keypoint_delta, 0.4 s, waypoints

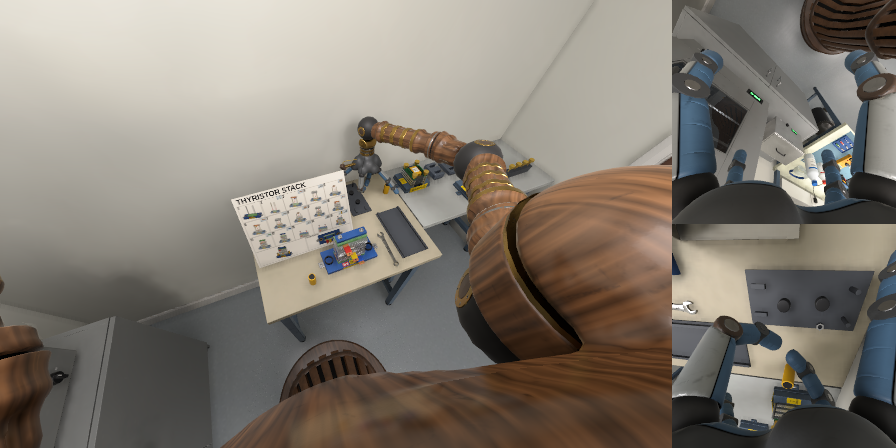R 138 768 743, 5 99 -14, 40 11 91, 16, tips 0 -17 163, 144 0 159, 0 18 163, -146 0 158. L -522 339 -186, 0 100 0, 93 0 38, 195, tips 0 110 179, 110 0 179, 0 -110 179, -110 0 179. Base. Head -22 55. Camera 854, 0 82 57, 100 0 0

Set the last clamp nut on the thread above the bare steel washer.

R486516533507504519477500525t500500500i504500497m500500500r500500501 L500500500 B500500500 E500500
